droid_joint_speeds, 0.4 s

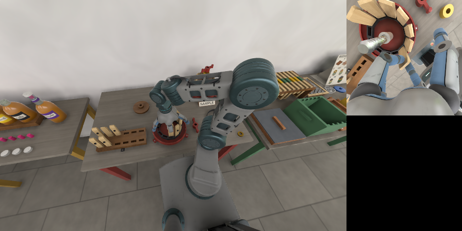R joints 26 -84 -13 134 9 64 -128, 347 92 193, 0 -12 -99, -100 4 0, 6, tips 0 -11 156, 99 0 155, 0 14 157, -97 0 156. Torso joints 578. Base. Head -12 54. Camera 12 148 761, 58 -12 -81, -21 -98 0

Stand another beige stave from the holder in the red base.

[0.01, 0.06, 0.08, 0.04, -0.10, -0.11, 0.02, 1.00, 0.000, 0.000, 0.000, 0.000, 0.000, 0.000, 0.000, 0.000, 0.000, 0.000, 0.000, 0.000, 0.000, 0.000, 0.000, 0.000, 0.00, 0.00]
